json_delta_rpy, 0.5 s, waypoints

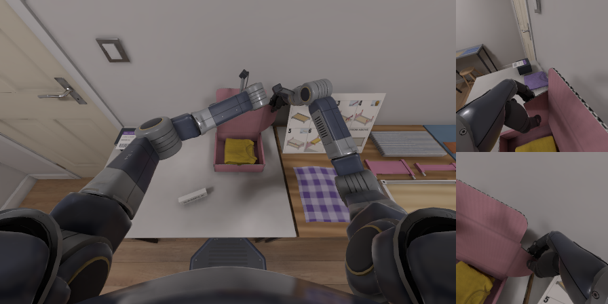R 654 -199 1010, 11 24 -96, 99 0 11, 0, tips 13 42 123, 25 54 126, 5 55 124, -10 43 56, -22 42 51. L 612 38 1005, 43 5 -90, 3 -100 -4, 27, tips 15 -25 124, 24 -68 126, 6 -68 125, -10 -40 66, -21 -39 59. Base. Head 0 56. Camera 106 -2 1487, 56 0 -83, 0 -100 0

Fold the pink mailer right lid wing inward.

{"right": {"position": {"x": -0.1, "y": 0.3, "z": 0.1}, "thumb": {"thumb_x": 3.8, "thumb_y": 25.1, "thumb_z": -12.0}, "index": {"index_x": -3.4, "index_y": -11.3, "index_z": -4.5}, "middle": {"middle_x": 0.6, "middle_y": -11.4, "middle_z": -6.1}, "ring": {"ring_x": -0.2, "ring_y": -0.2, "ring_z": -0.1}, "little": {"little_x": 0.7, "little_y": -0.8, "little_z": 0.6}}, "left": {"position": {"x": -1.8, "y": 16.3, "z": 2.1}, "rotation": {"roll": 0.7, "pitch": 0.1, "yaw": -12.4}, "thumb": {"thumb_x": -0.1, "thumb_y": -0.1, "thumb_z": 0.0}, "index": {"index_x": -0.3, "index_y": 0.0, "index_z": -1.2}, "middle": {"middle_x": -0.1, "middle_y": -0.8, "middle_z": -0.1}, "ring": {"ring_x": 0.0, "ring_y": 0.0, "ring_z": -0.4}, "little": {"little_x": 0.2, "little_y": 0.0, "little_z": 0.1}}, "base": {"forward": 0.0, "left": 0.1, "turn_left": 0.0}}
